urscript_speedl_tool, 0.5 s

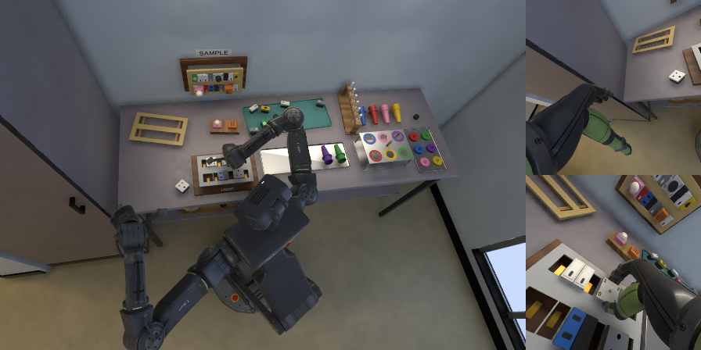R -24 1310 689, -1 100 0, -18 0 98, 39, tips 14 19 124, 24 73 125, 8 73 125, -10 43 56, -22 42 51. L -318 1072 300, 0 100 0, 63 0 -77, 96, tips 15 12 123, 21 -106 124, 4 -106 125, -13 -107 122, -28 -104 102. Base. Camera 1377, 10 90 42, 99 -11 0

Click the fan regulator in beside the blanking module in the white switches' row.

speedl(in_tool([-0.002, -0.002, 0.028, 0.00, 0.00, 0.00]), a=5) # right
rq_move(190) # right
set_thumb([0.001, 0.000, 0.000]) # right
set_index([0.000, -0.001, 0.000]) # right
set_middle([-0.001, 0.000, 0.000]) # right
set_ring([0.000, 0.000, 0.000]) # right
set_little([0.000, 0.000, 0.000]) # right
speedl(in_tool([0.000, 0.004, -0.001, 0.00, 0.00, 0.00]), a=5) # left
rq_move(0) # left
set_thumb([0.000, 0.000, 0.000]) # left
set_index([0.000, 0.000, 0.000]) # left
set_middle([0.000, 0.000, 0.000]) # left
set_ring([0.000, 0.000, 0.000]) # left
set_little([0.000, 0.000, 0.000]) # left
set_base([0.000, 0.000, 0.000])
